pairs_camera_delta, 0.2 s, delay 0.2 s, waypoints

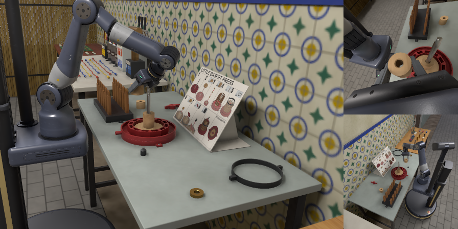R -144 -109 1322, -60 43 67, 65 -23 73, 52. Base. Camera 587, 3 -94 -33

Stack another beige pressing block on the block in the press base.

position x=+30 y=-70 z=+59 rotation rx=+0.1 ry=+6.5 rz=+2.4 grip=-8 | base forward=+0 left=+0 turn_left=+0.0
